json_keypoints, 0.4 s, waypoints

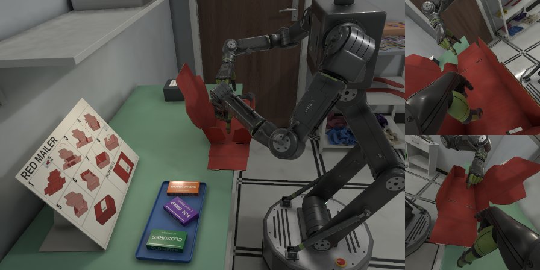R 416 -263 872, -12 16 -98, 31 94 12, 72, tips 15 -13 123, 15 105 124, 6 44 74, -10 40 66, -22 39 60. L 407 24 856, -1 -1 -100, -7 100 0, 32, tips 15 -15 124, 15 -79 125, 6 -44 75, -10 -40 66, -21 -39 60. Base. Camera 308 1133 1517, 16 -83 -53, -99 -13 -8
{"right": {"points": [430.2, -282.9, 989.4, 401.5, -306.8, 866.4, 430.4, -220.1, 877.3], "thumb": [14.6, -12.5, 122.9], "index": [15.4, 105.4, 123.8], "middle": [5.8, 43.6, 74.2], "ring": [-10.1, 40.3, 66.1], "little": [-21.7, 38.6, 59.6]}, "left": {"points": [407.6, 25.1, 976.0, 404.8, 50.2, 855.9, 408.3, -1.3, 856.2], "thumb": [15.1, -14.7, 124.2], "index": [14.8, -79.0, 125.1], "middle": [6.1, -43.6, 74.6], "ring": [-10.2, -40.3, 66.1], "little": [-21.1, -39.1, 59.9]}, "base": [0.0, 0.0, 0.000]}

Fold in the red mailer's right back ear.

{"right": {"points": [430.7, -283.8, 989.2, 400.7, -307.6, 866.5, 430.1, -221.0, 877.0], "thumb": [14.7, -12.6, 123.0], "index": [15.3, 105.2, 123.8], "middle": [5.8, 43.6, 74.1], "ring": [-10.4, 40.3, 66.4], "little": [-21.1, 38.8, 60.1]}, "left": {"points": [405.8, 26.0, 951.8, 404.7, 51.5, 831.7, 407.7, -0.2, 831.9], "thumb": [15.1, -13.7, 124.3], "index": [15.4, -78.5, 125.3], "middle": [6.8, -43.6, 74.2], "ring": [-10.3, -40.3, 65.3], "little": [-21.5, -38.5, 60.0]}, "base": [0.0, -0.2, 0.000]}
